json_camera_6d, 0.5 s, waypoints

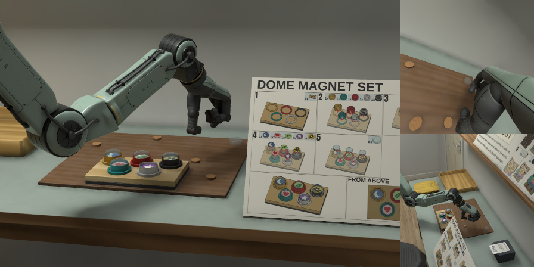R 16 -5 1696, 2 95 31, 63 -25 73, 26, tips 22 25 128, 22 87 130, 7 52 89, -13 48 80. Base. Camera 622, -3 -95 -32
{"arm": {"position": [0.016, -0.005, 1.696], "rotation": [-0.773, -0.184, 0.607, 0.634, -0.255, 0.730], "gripper": 0.026, "thumb": [0.022, 0.025, 0.128], "index": [0.022, 0.087, 0.130], "middle": [0.007, 0.052, 0.089], "ring": [-0.013, 0.048, 0.080]}, "base": [0.000, 0.000, 0.000]}

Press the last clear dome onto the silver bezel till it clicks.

{"arm": {"position": [0.091, -0.004, 1.790], "rotation": [-0.780, -0.182, 0.598, 0.625, -0.262, 0.735], "gripper": 0.026, "thumb": [0.022, 0.025, 0.128], "index": [0.022, 0.088, 0.130], "middle": [0.007, 0.052, 0.090], "ring": [-0.013, 0.048, 0.080]}, "base": [0.000, 0.000, 0.000]}
